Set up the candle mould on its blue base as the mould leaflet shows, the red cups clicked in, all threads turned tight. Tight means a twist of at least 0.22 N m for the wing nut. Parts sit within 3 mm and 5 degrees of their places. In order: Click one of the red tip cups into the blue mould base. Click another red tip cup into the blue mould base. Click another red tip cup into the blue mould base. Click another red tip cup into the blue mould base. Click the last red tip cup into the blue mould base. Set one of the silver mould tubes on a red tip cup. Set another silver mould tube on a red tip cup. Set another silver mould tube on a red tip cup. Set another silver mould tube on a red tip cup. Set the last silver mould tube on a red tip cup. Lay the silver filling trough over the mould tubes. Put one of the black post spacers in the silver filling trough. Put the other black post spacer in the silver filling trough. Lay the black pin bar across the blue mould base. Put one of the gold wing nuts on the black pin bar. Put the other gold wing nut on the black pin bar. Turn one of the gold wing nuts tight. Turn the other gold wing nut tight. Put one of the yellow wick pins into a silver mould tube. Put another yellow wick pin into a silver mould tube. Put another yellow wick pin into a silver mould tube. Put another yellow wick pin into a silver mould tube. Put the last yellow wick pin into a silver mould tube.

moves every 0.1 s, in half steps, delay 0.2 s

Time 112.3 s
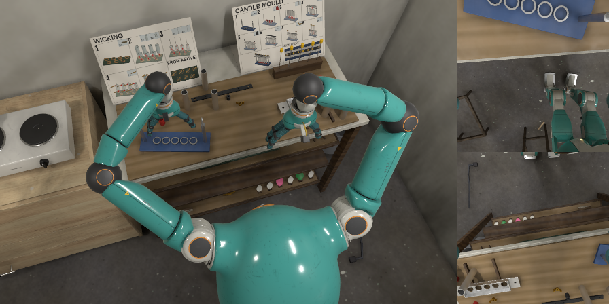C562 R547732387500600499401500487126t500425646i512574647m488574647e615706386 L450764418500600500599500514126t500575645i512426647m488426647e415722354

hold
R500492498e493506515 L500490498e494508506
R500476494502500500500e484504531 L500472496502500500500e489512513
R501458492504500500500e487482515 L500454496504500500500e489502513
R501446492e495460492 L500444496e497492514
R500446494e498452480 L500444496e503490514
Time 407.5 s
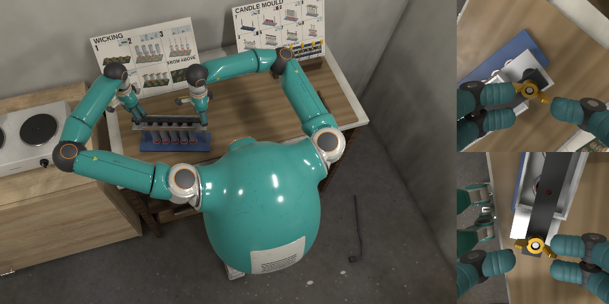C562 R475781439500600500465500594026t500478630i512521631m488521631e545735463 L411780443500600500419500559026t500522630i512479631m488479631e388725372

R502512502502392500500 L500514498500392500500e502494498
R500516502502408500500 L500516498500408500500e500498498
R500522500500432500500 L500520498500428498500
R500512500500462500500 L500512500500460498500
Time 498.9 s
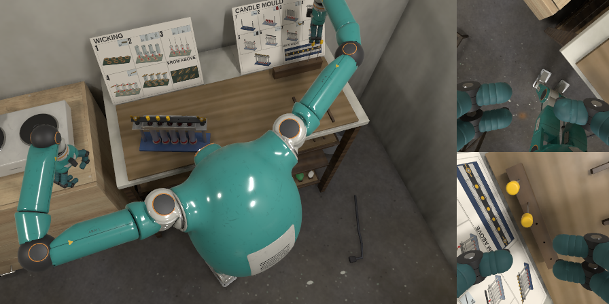C562 R590778535499600499495499400031t500475630i512523631m488523631e599728461 L377768377500600500547500588032t500525629i512476631m488476631e381726304

hold
hold
hold
R498510500
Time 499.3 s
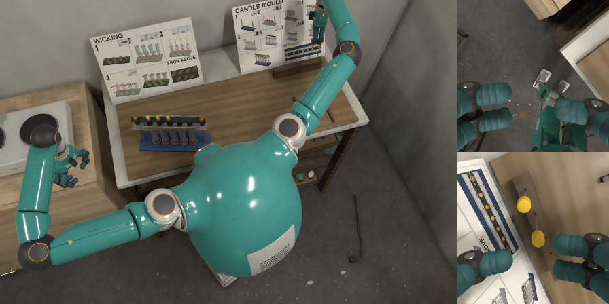C562 R592782536500600500495500400031t500475630i512523631m488523631e599729462 L377768377500600500547500588032t500525629i512476631m488476631e381726304

R496520498
R498530496
R498532498
R500530500
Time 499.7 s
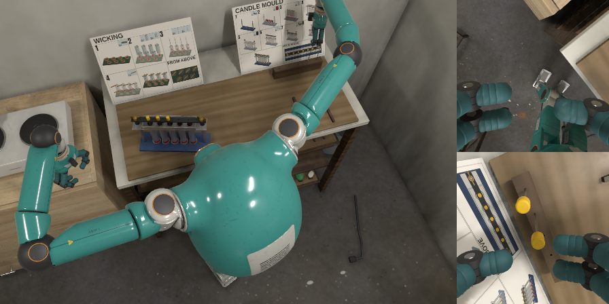C562 R592784536500600500495500400031t500475630i512523631m488523631e599729462 L377768377500600500547500588032t500525629i512476631m488476631e381726304

R500522500
R500512500
R500504500
hold
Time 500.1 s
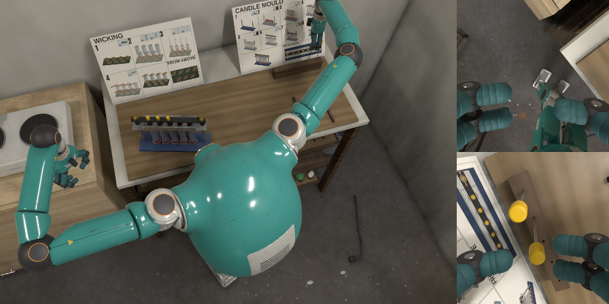C562 R591790536500600500495500400031t500475630i512523631m488523631e600730462 L377768377500600500547500588032t500525629i512476631m488476631e381726304

hold
Rt500505500i500496500m500496500
Rt500506500i500495500m500495500
Ri500495500m500495500
Rt500504500i500495500m500495500
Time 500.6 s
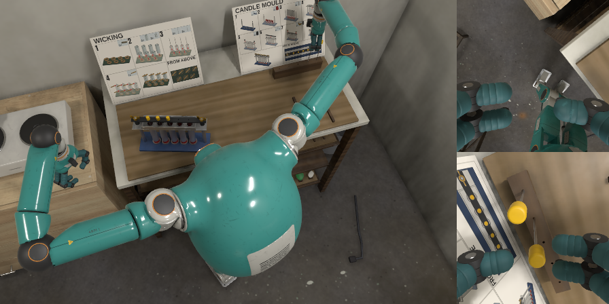C562 R591791536500600500495500400027t500477630i512522631m488522631e600730462 L377768377500600500547500588032t500525629i512476631m488476631e381726304

Ri500495500m500495500
Ri500495500m500495500
Rt500503499i500495500m500495500
Rt500504499i500495500m500495500
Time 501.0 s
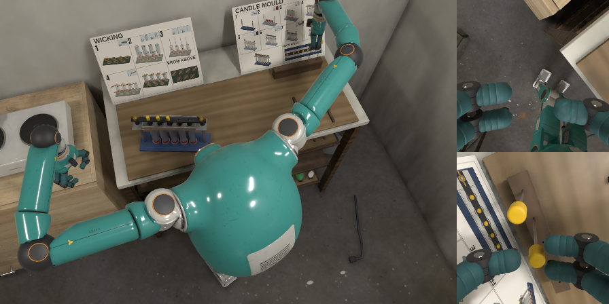C562 R591791536500600500495500400016t500482630i512516631m488516631e600730461 L377768377500600500547500588032t500525629i512476631m488476631e381726304

Ri500495500m500495500
Rt500504500i500495500m500495500
Rt500504500i500495500m500495500
Rt500504500i500495500m500495500
